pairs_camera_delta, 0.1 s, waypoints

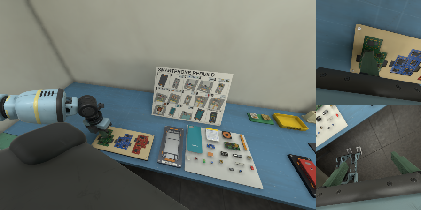R 458 204 130, 0 73 68, 88 32 -35, 110. L -286 157 610, 0 73 68, 97 16 -16, 0. Base. Head 29 43. Camera 1380, 0 -73 -68

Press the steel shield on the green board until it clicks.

R: position x=+0 y=+0 z=+1 rotation rx=+0.0 ry=-0.1 rz=+0.1 | L: position x=+0 y=+12 z=+11 rotation rx=-0.1 ry=-0.2 rz=-0.5 grip=+1 | base forward=+0 left=+0 turn_left=+0.0 | head pan=-0.3 tilt=+0.0
